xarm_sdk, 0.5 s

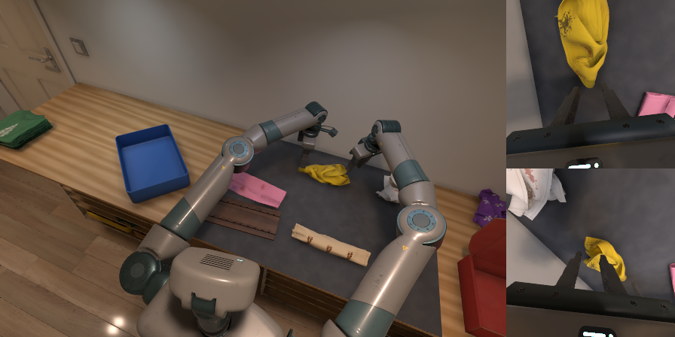R 825 -142 1022, 22 16 -96, -78 62 -8, 40. L 802 59 971, 4 0 -100, -96 -28 -4, 49. Base. Camera -41 -122 1820, 60 30 -74, 49 -87 3
right.set_servo_cartesian([825.0, -141.9, 1021.7, -175.4, 15.5, -127.0])
right.set_gripper_position(268)
left.set_servo_cartesian([802.2, 59.0, 970.8, -177.6, -0.6, -73.7])
left.set_gripper_position(328)
base.move(0.0, 0.0, 0.0)

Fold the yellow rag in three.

right.set_servo_cartesian([821.4, -137.3, 1024.4, -182.4, 17.9, -139.8])
left.set_servo_cartesian([808.9, 56.9, 963.8, -179.1, -0.3, -69.9])
base.move(0.0, 0.2, 0.0)
